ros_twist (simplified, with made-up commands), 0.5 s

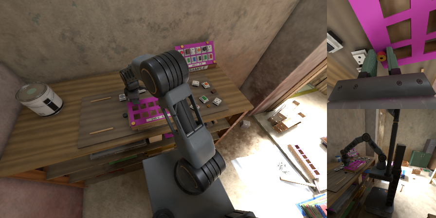R 520 160 80, 0 1 -100, -99 15 0, 24. Base. Camera 9 145 677, 55 -17 -82, -30 -96 0

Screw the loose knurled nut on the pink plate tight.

twist: {linear: {x: 0.001, y: 0.000, z: 0.000}, angular: {x: 0.00, y: 0.00, z: 2.18}}
gripper: {position: 0.024}
cmd_vel: {linear: {x: 0.000, y: 0.000}, angular: {z: 0.000}}
